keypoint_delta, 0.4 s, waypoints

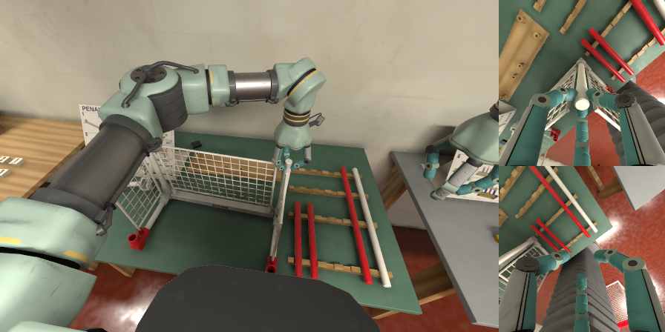R 378 316 251, 0 100 0, 21 0 -98, 44, tips 0 -30 146, 26 15 146, -26 15 147. L 110 424 412, 1 100 0, 89 -1 -46, 14, tips 0 16 145, 13 -8 145, -12 -7 146. Base. Head 8 46. Camera 715, 0 72 69, 100 0 0

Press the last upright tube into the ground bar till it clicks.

R501500500t500499500i500500500m501501499 L501501500505501498492500505t500505500i504498500m496498501 B500500500
